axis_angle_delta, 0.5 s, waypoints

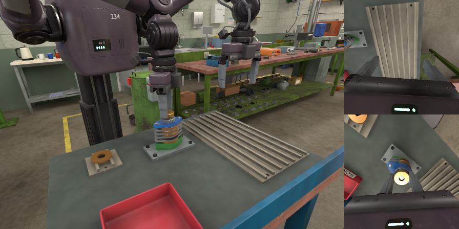R 448 -5 1009, 0 0 -100, -51 86 0, 37. L 544 224 1068, 0 0 -100, 37 93 0, 110. Base. Camera 844 -336 1219, -68 61 -40, 68 73 -4

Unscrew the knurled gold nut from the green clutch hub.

right position: 0.0 0.0 0.0; rotation: 0.00 0.00 1.00 52.7; gripper: 2.7
left position: 0.0 0.0 0.0
base: 0.0 0.0 0.0
